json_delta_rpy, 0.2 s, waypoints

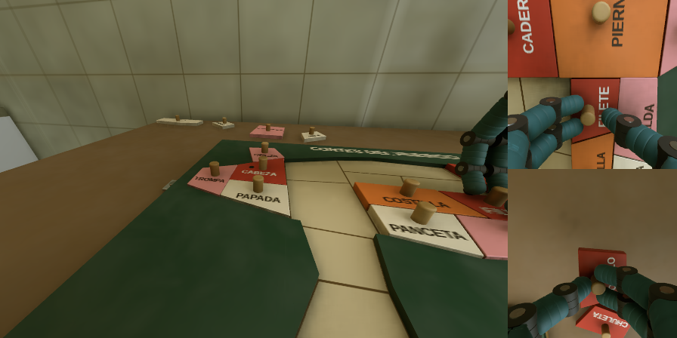R 512 -570 73, 0 0 -100, -18 -98 0, 2, tips 0 -9 145, 12 10 146, -12 11 146. L 331 -252 33, -1 0 -100, -97 24 1, 15, tips 0 17 145, 12 -16 146, -12 -15 146. Base. Head 0 28. Camera 193 0 132, 88 0 -47, 0 -100 0

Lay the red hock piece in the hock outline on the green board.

{"right": {"position": {"x": 17.0, "y": 41.2, "z": 10.4}, "rotation": {"roll": 0.0, "pitch": 0.0, "yaw": 5.6}, "grip": 0.00, "thumb": {"thumb_x": 0.0, "thumb_y": 2.6, "thumb_z": -1.2}, "index": {"index_x": 0.0, "index_y": -1.7, "index_z": -0.7}, "middle": {"middle_x": 0.0, "middle_y": -1.9, "middle_z": -0.7}}, "left": {"position": {"x": 0.0, "y": 0.0, "z": 7.5}, "grip": 0.17, "thumb": {"thumb_x": 0.0, "thumb_y": 2.8, "thumb_z": -0.1}, "index": {"index_x": 0.0, "index_y": -2.9, "index_z": 0.4}, "middle": {"middle_x": 0.0, "middle_y": -3.0, "middle_z": 0.3}}, "base": {"forward": 0.1, "left": -0.1, "turn_left": 0.0}}
